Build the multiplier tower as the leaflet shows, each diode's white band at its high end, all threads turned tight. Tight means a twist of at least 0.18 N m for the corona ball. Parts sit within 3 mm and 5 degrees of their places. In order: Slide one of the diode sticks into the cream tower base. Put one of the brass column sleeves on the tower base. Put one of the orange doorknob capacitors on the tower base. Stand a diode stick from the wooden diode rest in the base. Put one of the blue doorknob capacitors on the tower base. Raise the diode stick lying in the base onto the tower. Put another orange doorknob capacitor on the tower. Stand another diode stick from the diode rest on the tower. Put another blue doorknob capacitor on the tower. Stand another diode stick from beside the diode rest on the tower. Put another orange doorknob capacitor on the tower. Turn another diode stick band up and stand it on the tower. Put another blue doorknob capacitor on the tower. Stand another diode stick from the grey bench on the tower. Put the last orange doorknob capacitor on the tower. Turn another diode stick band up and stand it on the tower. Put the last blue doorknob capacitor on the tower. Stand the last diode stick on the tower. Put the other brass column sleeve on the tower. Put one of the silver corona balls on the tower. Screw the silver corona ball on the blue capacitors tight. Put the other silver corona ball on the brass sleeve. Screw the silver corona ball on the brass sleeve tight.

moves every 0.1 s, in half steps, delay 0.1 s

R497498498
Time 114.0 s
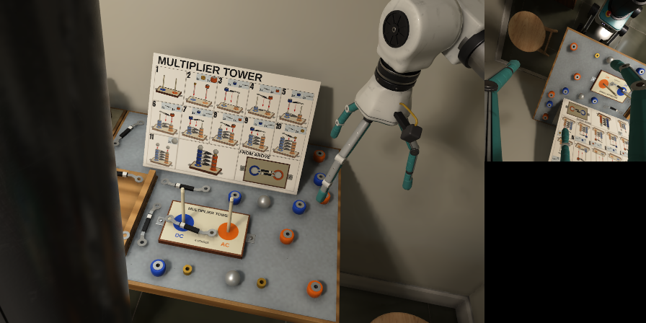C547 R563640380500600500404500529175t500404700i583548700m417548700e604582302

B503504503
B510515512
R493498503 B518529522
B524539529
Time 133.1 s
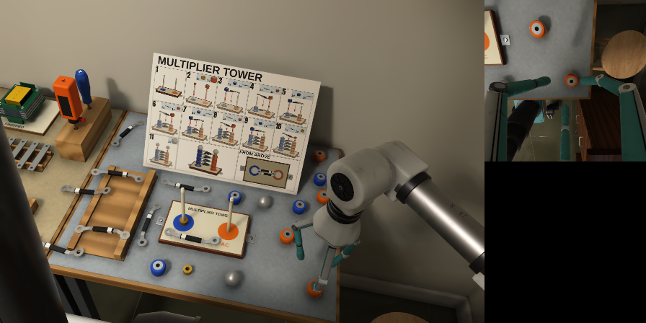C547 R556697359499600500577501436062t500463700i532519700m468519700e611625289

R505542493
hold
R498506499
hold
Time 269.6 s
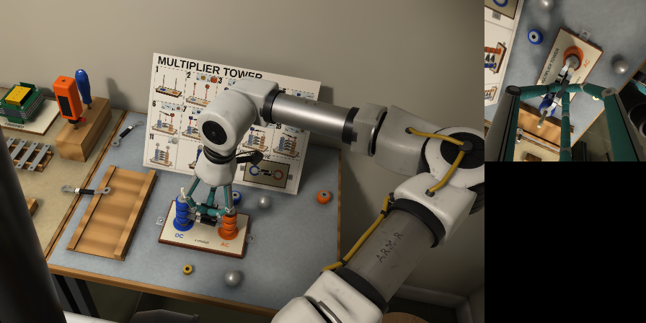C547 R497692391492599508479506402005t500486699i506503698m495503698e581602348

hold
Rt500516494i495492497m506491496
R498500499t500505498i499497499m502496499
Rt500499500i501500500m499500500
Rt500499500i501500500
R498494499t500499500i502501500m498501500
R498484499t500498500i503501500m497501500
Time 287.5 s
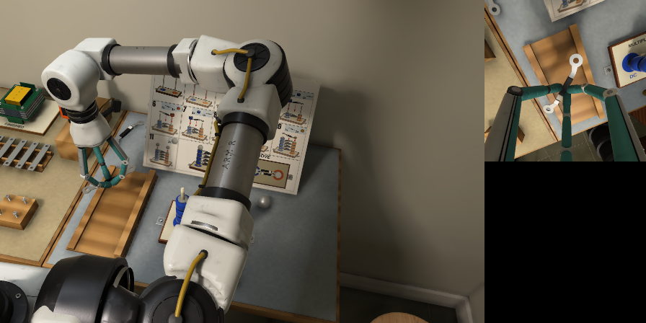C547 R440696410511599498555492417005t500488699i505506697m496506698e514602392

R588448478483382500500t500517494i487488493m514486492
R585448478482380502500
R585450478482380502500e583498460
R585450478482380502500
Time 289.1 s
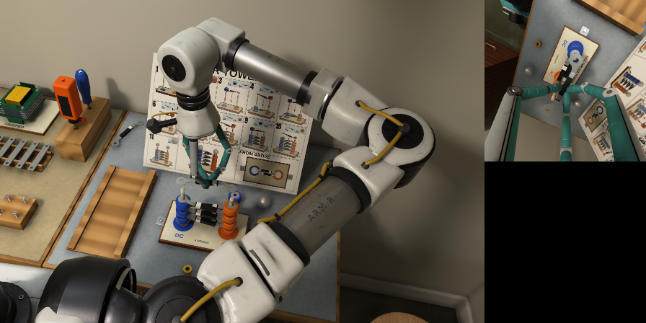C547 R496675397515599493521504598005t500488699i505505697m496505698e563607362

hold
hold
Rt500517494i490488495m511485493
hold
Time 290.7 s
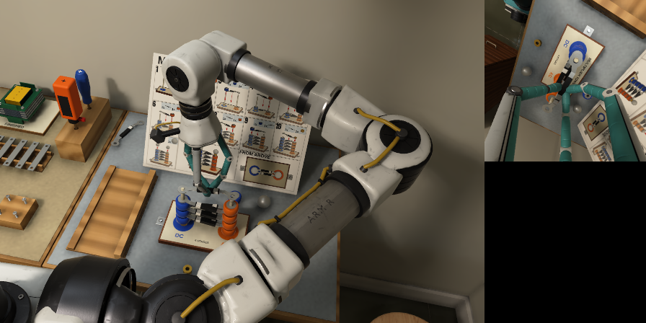C547 R497680397515598490520507598005t500487699i505504697m496504698e564611362

hold
hold
R497504498
R497510498
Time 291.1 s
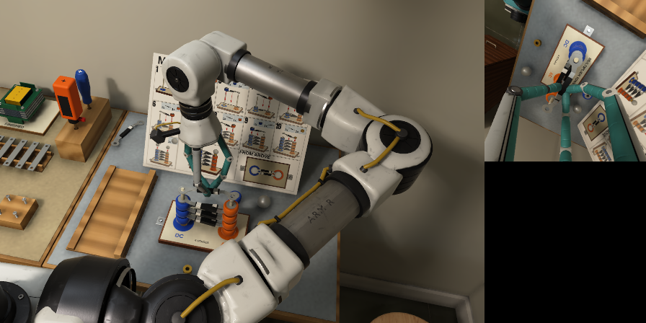C547 R497681397515598490520507598005t500487699i505504698m495504698e564611362

R498514499i491487494
R498514499
R498510499
hold
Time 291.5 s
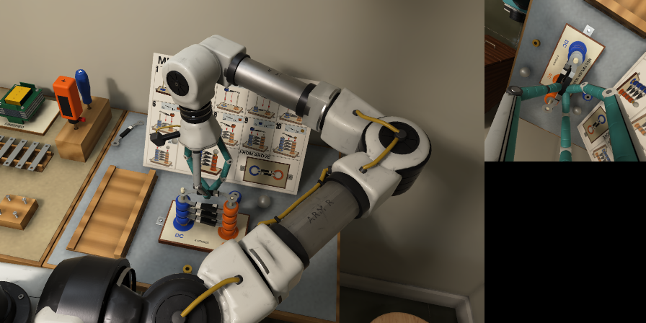C547 R497683397515598490520507598004t500487699i505504698m496504698e564612363

hold
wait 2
R497500498
R497502498
R497510498i492488495m510484493
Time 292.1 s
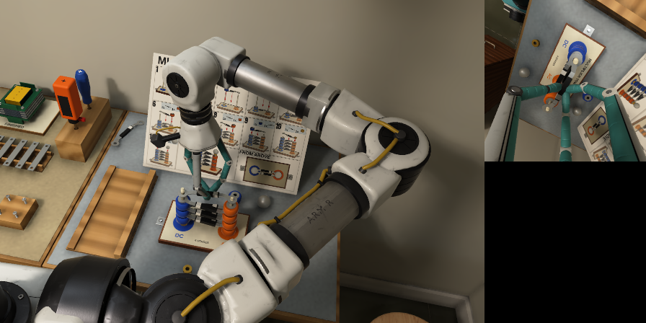C547 R497684397515598490520507598004t500487699i505504698m496504698e564613363

R498514499500498500500
R498512499
hold
hold
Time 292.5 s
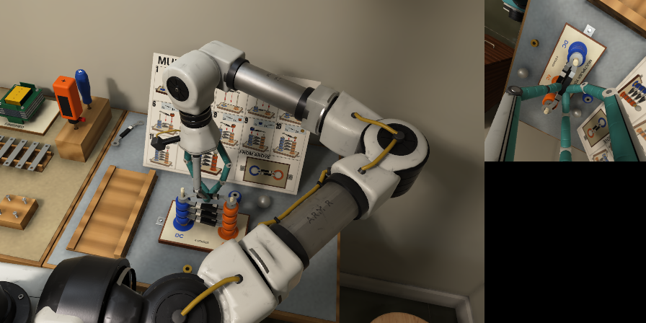C547 R497686397515598490519507598004t500487699i505504698m496504698e565614363

hold
R499492497
R499484497500502500500
R499482497
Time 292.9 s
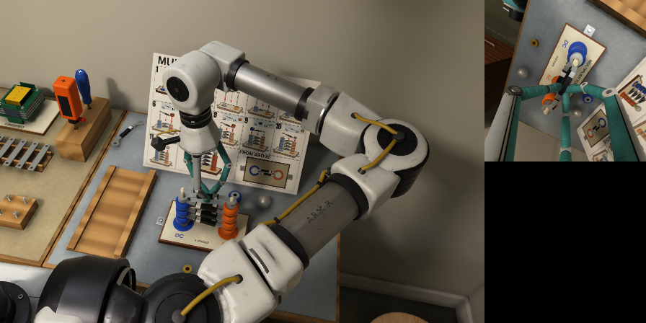C547 R497686397515598490519507598004t500487699i506504698m496504698e565614363

hold
R498500496
R498512496i493487495m509484494
R498514496
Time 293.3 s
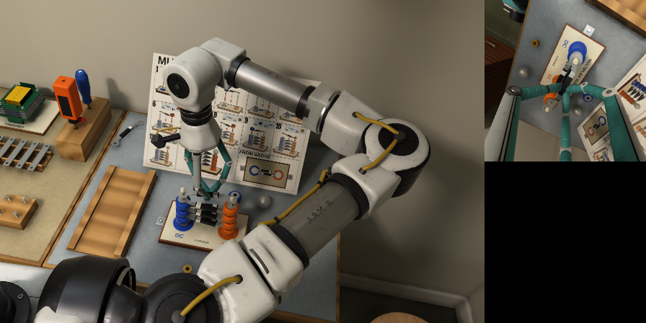C547 R497684397514598490520507598005t500487699i506504698m496504698e565613363

hold
hold
hold
R499492497
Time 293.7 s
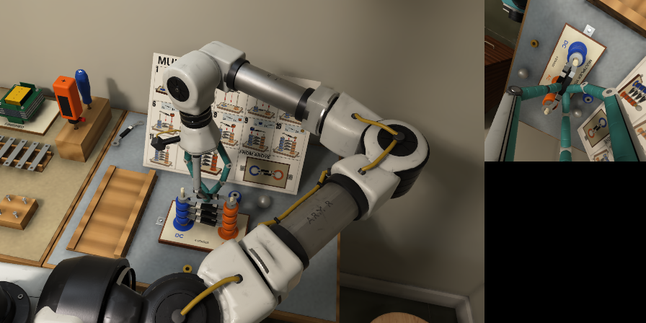C547 R497686397514598490520507598005t500487699i506504698m496504698e565614363

R498484499500498500500e501488496
R498482499e501490496
R498488499
R499500497
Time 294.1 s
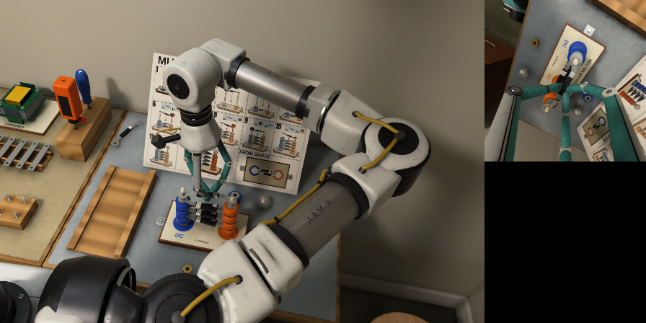C547 R497684397514598490519507598005t500487699i506504698m496504698e565613363

R499514497
R498514499
hold
hold
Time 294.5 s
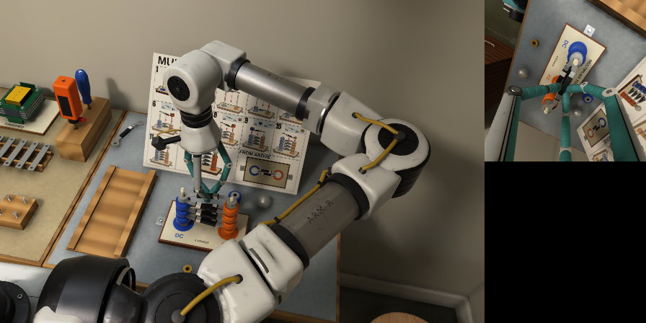C547 R497686397514598490519507598005t500487699i506504698m496504698e565613363

hold
R499506497
R499512497
R499512497
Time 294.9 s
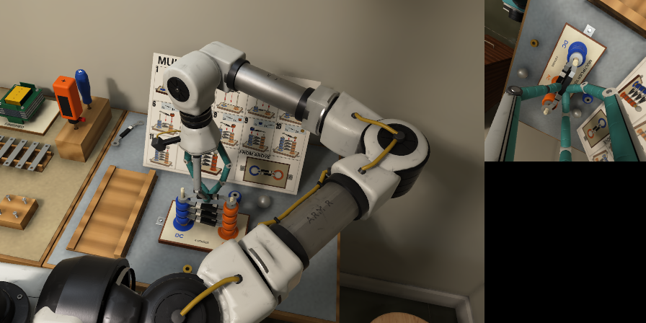C547 R497686397514598490519507598005t500487699i506504698m496504698e565614363

R499512497
hold
Rt500520492i494486495m508485494
hold
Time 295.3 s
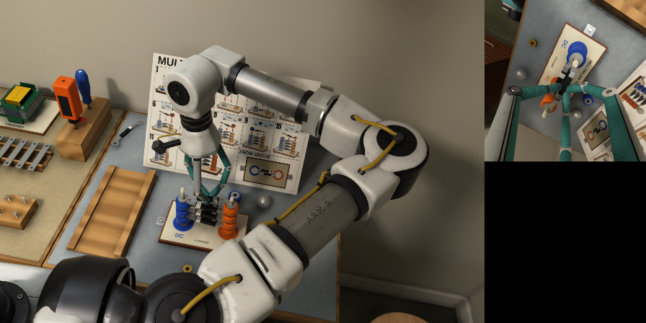C547 R497688397514598490519507598005t500487699i506504698m496504698e565615363

hold
Rt500510497i497493498m504492498
R498500499t500500501i499500500m500500501
Rt500499500i501500500m499500500
R498496499t500499500i501500500m499500500
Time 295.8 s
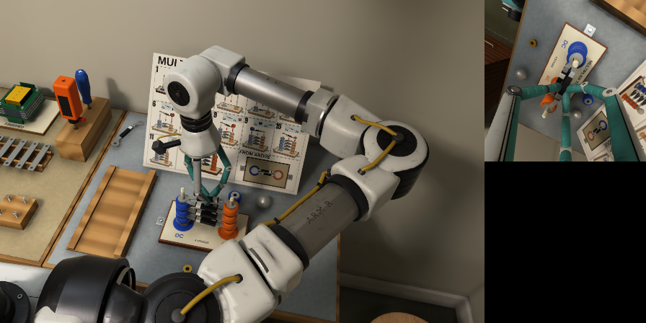C547 R497688397514598490519507598006t500486700i506505698m495505699e565615363

R499484497t500499499i502500499m498500499
R502468501501504498500t500498500i503501500m497501500
R515452517506522499500t500491500i511505501m487506500
R530448538510546500500t500486500i514508502m483508501
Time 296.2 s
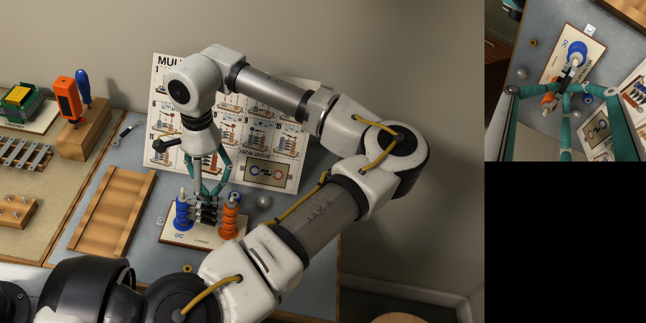C547 R497687397514598490519507598011t500483699i509506698m494506698e565614363

R547470556513572502500t500484500i517509501m482509501e520490470
R556500567518594502500t500487500i514508501m485508501
R556528567518608502500t500494500i509505500
R552548562518614502500
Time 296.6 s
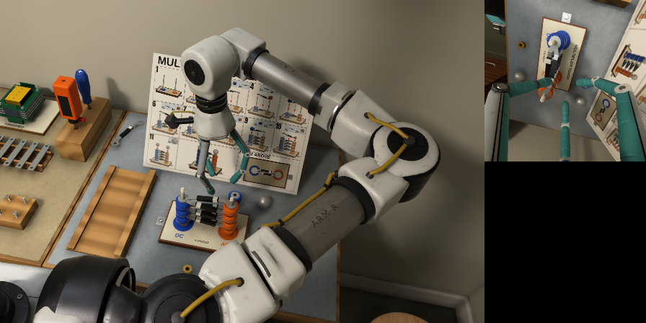C547 R503682405511599492550501586053t500464700i528516699m472516700e567612359

R545564550517616504500i502501500
R538576540515616506500e526538472
R529586529513608506500e521534476
R518590520510598507500
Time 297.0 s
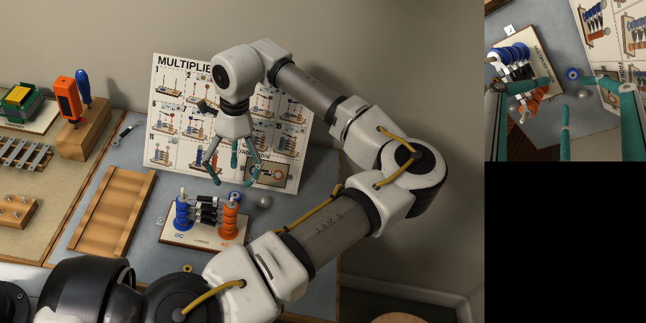C547 R511691414505600496592497539061t500463700i532518699m468519700e571617355

R509576511508574506500
R503560502507550505500
R500536500503528502500
hold
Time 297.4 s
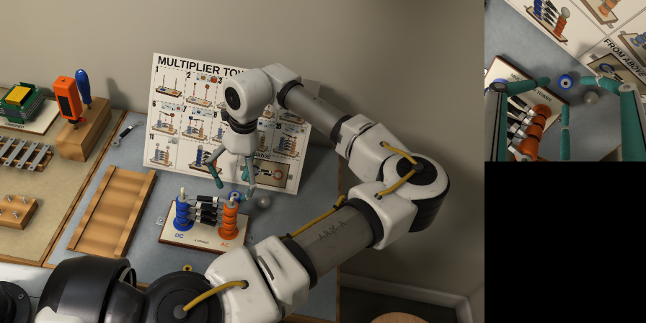C547 R513704417500600499600500494061t500463700i532518699m468519700e573622353

hold
hold
hold
R498510499t500503500i498499500m503498500
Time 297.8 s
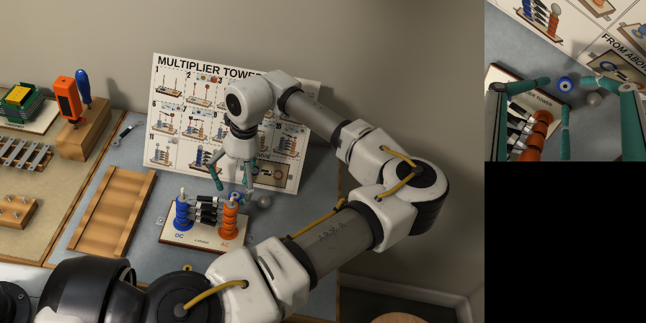C547 R513707418500600500599500488061t500463700i532518699m468519700e573623353

R498524499t500505500i496498500m505497500
R498532499t500505500i496498500
R498532499t500505500i496498500m505497500
R497526498t500505500i496498500m505497500
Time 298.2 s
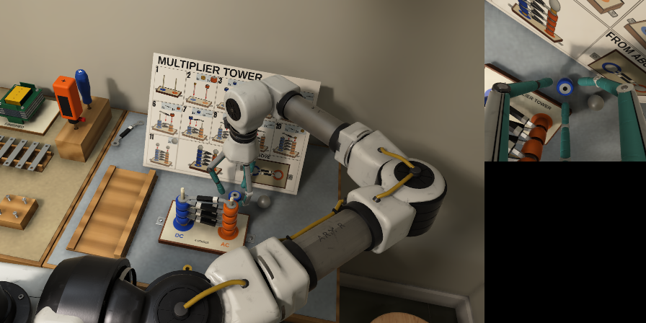C547 R513710418500600500599500489051t500468700i528516700m473516700e573624353

R497520498t500505500i496497500m505497500
Rt500505500i496497500m505497500
R498504499t500505500i496498500m505497500
Rt500505500i496498500m505497500
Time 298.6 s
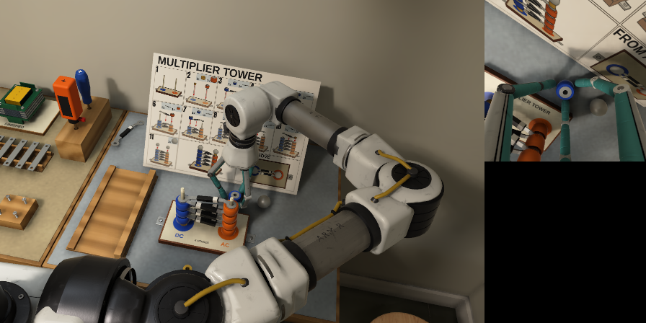C547 R513714418500600500599500489037t500475700i523513699m479512700e573626354

Rt500505500i496498500m505497500
Rt500505500i496498500m500499500
Rt500500499i496498500
R497496498t500503499i496498499m506496498
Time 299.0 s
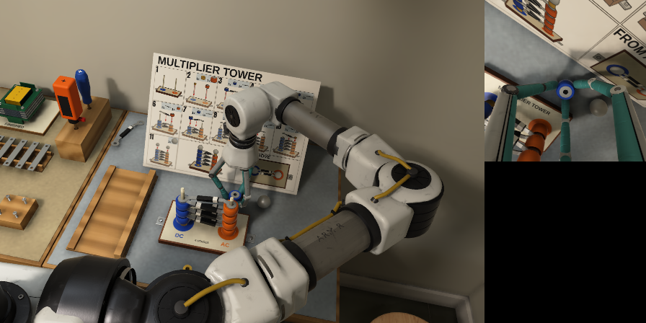C547 R513714418500600500599500489030t500479700i519512700m482511700e573626354

R497482498t500507498i492495497m513493496
R493462495501502498500t500509498i492494497m513494496
R483430489501520498500
R469404479500544500500i491495497m510493497
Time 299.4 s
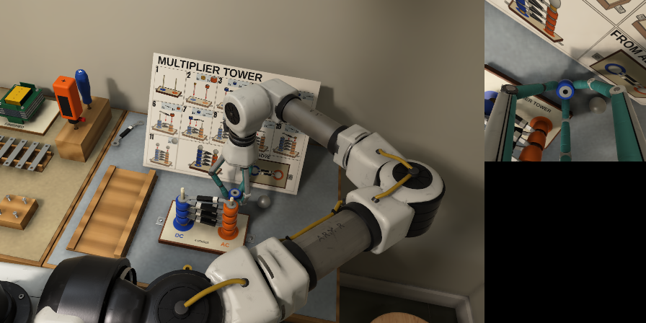C547 R513711418500600500599500488028t500480699i519511699m484510700e573625353

R450390466500572500500e499456497
R436388456500592500500t500509497i489494496m511492496e492452504
R426396449500606500500t500510497i488493496m513491495e485450511
R421404446500612500500t500512496i487492495m514490494e484452513
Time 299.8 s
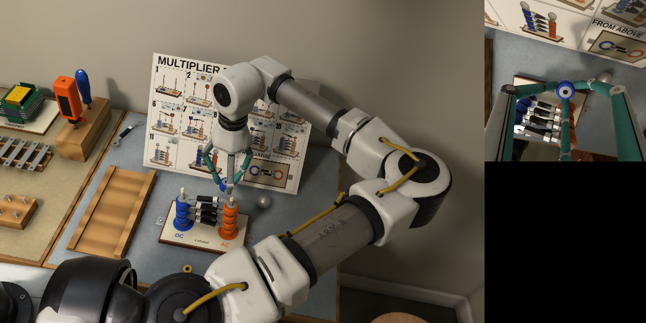C547 R505695413500600500587500451027t500480699i518511699m484510700e572619354

R417410441500616500500t500511497e479450517
R417414441500616500500e475450519
R415416440499608502500e472448520
R417424441499594502500e468450522
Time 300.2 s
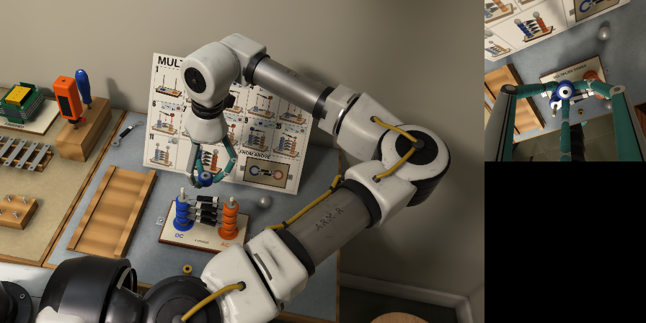C547 R493680404500600501542501409027t500480699i518511699m484510699e569610357

R434454455499572502500e476466517
R455488470497548501500e484482513
R478508483497526501500e497500505
R490510490
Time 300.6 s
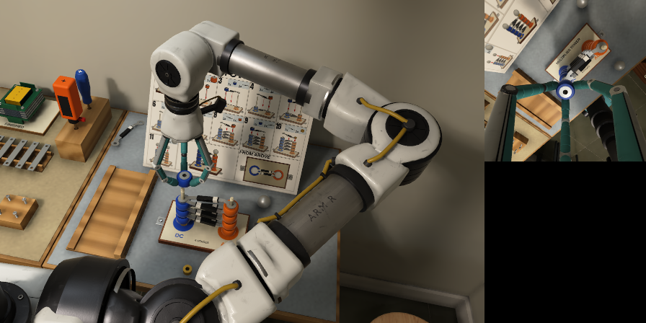C547 R483674397500600500504501400027t500480699i518511699m484510699e564603360

Ri488491496
R497502498500502500500
hold
hold
